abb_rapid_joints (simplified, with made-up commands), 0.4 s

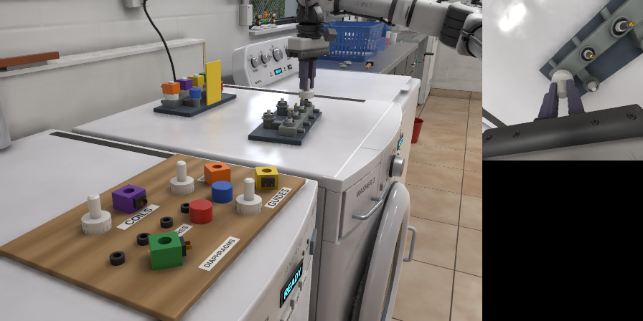R joints 76 100 -83 75 -82 100 -158, 710 -372 95, -1 0 -100, 37 93 0, 15. Torso joints 688. Base. Camera 342 712 317, 43 -83 -36, -89 -46 0
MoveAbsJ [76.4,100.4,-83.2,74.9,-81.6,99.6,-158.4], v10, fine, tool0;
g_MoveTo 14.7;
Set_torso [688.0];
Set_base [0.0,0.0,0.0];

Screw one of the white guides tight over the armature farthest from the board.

MoveAbsJ [76.9,99.0,-84.2,76.1,-82.6,98.1,-158.0], v50, fine, tool0;
g_MoveTo 7.1;
Set_base [-0.1,0.0,0.0];
